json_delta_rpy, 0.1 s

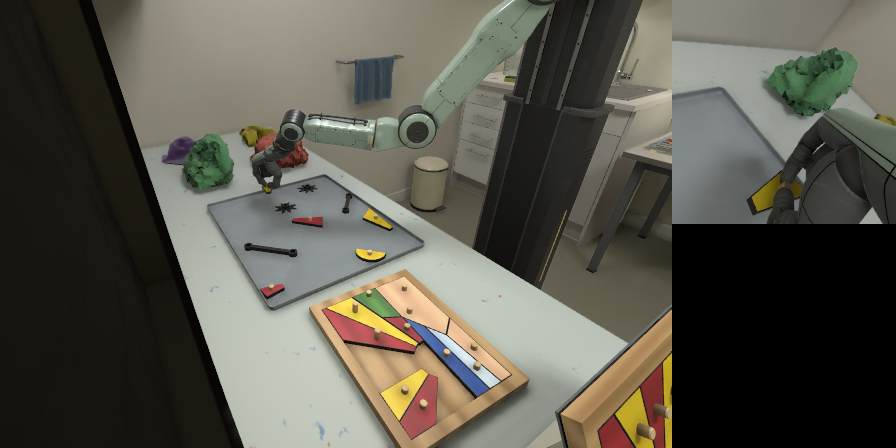R 588 -481 58, 1 -3 -100, 32 -95 3, 0, tips 22 42 128, 25 67 131, 8 54 75, -13 51 68. Base. Camera 940 547 566, -44 -73 -53, -85 52 -2

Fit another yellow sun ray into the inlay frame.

{"arm": {"position": {"x": 0.9, "y": 19.9, "z": 0.9}, "rotation": {"roll": -0.1, "pitch": -0.2, "yaw": 3.9}}}
